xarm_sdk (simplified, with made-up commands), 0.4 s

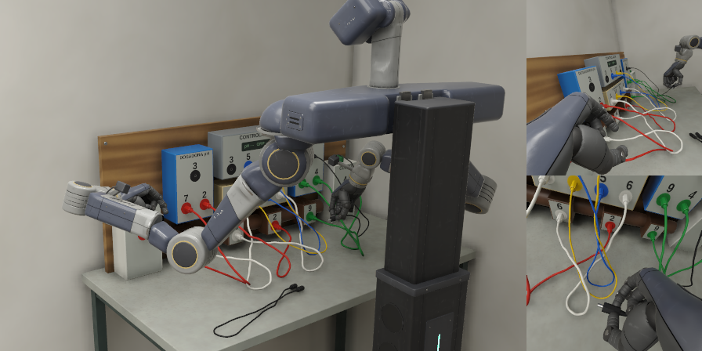R 426 -212 147, -15 32 -93, 94 -23 -23, 1, tips 18 35 106, 19 56 107, 7 45 62, -10 42 56, -22 42 51. L 477 325 243, -11 -67 -74, -58 64 -50, 12, tips 15 -27 124, 15 -66 125, 7 -44 74, -10 -40 66, -21 -39 59. Base. Camera -967 939 769, 81 -52 -26, -54 -84 1
right.set_servo_cartesian([425.7, -211.5, 147.2, -165.9, -15.5, 72.2])
right.set_gripper_position(5)
right.move_thumb(17.5, 35.2, 105.6)
right.move_index(18.6, 56.5, 107.3)
right.move_middle(6.7, 44.9, 62.3)
right.move_ring(-10.0, 42.4, 56.1)
right.move_little(-21.7, 41.7, 51.1)
left.set_servo_cartesian([477.3, 325.1, 243.5, -145.9, -27.2, -155.1])
left.set_gripper_position(109)
left.move_thumb(15.3, -27.3, 124.1)
left.move_index(15.2, -65.8, 125.3)
left.move_middle(6.6, -43.6, 74.0)
left.move_ring(-9.7, -39.9, 66.3)
left.move_little(-21.5, -38.8, 59.4)
base.move(0.0, 0.0, 0.0)

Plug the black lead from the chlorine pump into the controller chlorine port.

right.set_servo_cartesian([474.0, -205.4, 192.5, -160.4, -10.3, 46.2])
right.set_gripper_position(0)
right.move_thumb(21.5, 63.2, 84.6)
right.move_index(24.6, 30.5, 85.3)
right.move_ring(-10.4, 41.9, 56.6)
right.move_little(-21.0, 40.9, 51.7)
left.set_servo_cartesian([477.6, 325.2, 243.4, -145.8, -27.2, -155.1])
left.move_thumb(15.2, -27.6, 124.0)
left.move_index(14.7, -65.9, 125.2)
left.move_middle(6.5, -43.5, 73.4)
left.move_ring(-9.7, -40.0, 65.9)
left.move_little(-21.3, -38.8, 59.3)
base.move(0.0, -0.1, 0.0)
